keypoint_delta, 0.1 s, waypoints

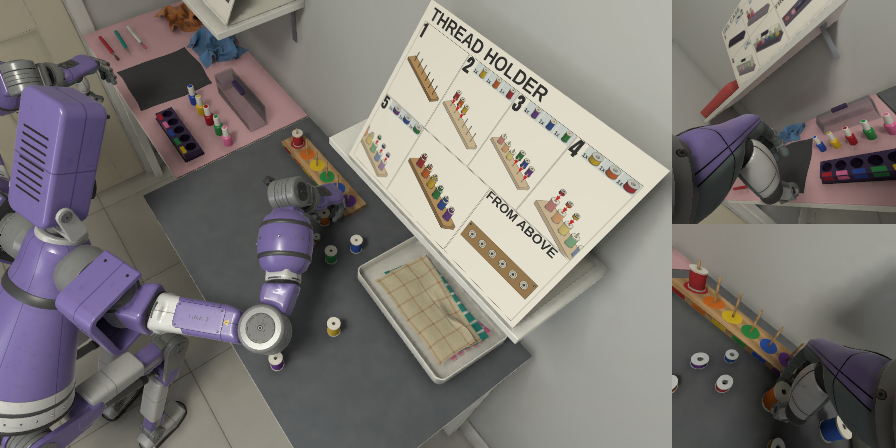R -26 1045 743, 3 100 2, 76 -4 65, 21, tips 15 24 124, 21 62 125, 3 58 126, -13 54 122. L -597 879 1022, 16 94 30, -44 34 -83, 40, tips 15 -19 124, 21 -74 126, 4 -74 125, -13 -74 122. Base. Camera 1081, 0 83 56, 100 0 0

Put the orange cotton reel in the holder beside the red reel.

R500486500511500509489501491t501509499i500494498m500496499r500501500 L500500500503499505499502497t500500500i500501500m500501500r500500500 B500500500
